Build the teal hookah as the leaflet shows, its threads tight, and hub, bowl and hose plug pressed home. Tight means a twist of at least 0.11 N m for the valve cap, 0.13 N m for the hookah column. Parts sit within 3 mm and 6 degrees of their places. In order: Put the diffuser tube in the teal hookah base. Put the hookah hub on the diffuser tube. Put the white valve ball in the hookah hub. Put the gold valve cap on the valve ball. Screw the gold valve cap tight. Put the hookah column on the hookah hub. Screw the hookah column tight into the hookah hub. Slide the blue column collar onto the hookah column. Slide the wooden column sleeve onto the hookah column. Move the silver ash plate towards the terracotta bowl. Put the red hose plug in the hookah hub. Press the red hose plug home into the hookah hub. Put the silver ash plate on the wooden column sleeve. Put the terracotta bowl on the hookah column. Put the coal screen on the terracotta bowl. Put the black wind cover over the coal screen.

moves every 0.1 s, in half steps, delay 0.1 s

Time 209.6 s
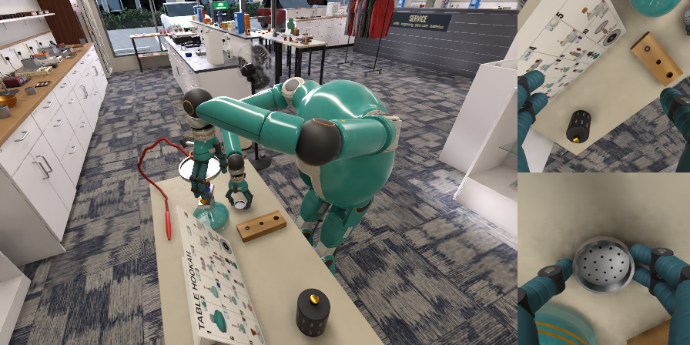C536 R468703469500600500597500477052t500464646i512532647m488534647e459617538 L460613397500600500541500591110t500564645i512437647m488437647e525564362

Rt500515497i500490498m500489498
hold
Rt500514497i500490498m500489498
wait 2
R502480498
R505456494500498500500e490472499
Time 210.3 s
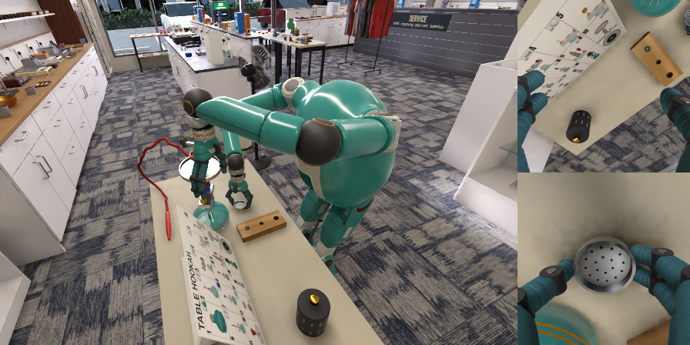C536 R468701469500600500597500477050t500466645i512532646m488533646e459617538 L460613397500600500541500591110t500564645i512437647m488437647e525564362

R516436482500496502500e487464487
R532426467500494500500
R539418456500492500500
R539412452500492498500
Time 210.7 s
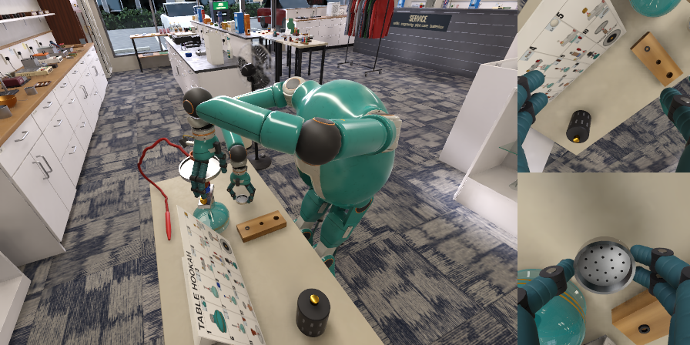C536 R474686463500600500598500481050t500466645i512532646m488533646e456609533 L460613397500600500541500591110t500564645i512437647m488437647e525564362

R537408452500492498500
R533406451500492500500
R529404453500492500500
R525402456500492500500
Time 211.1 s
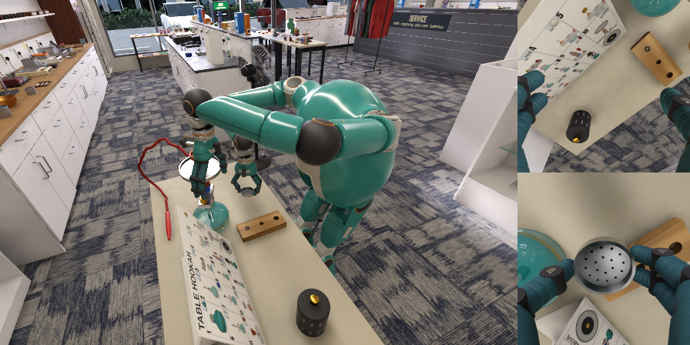C536 R481666453500600500599500487050t500466645i512532646m488533646e454601522 L460613397500600500541500591110t500564645i512437647m488437647e525564362

R516400459500492500500
R508400461500494498500
R500396464500494498500
R493396467500494500500
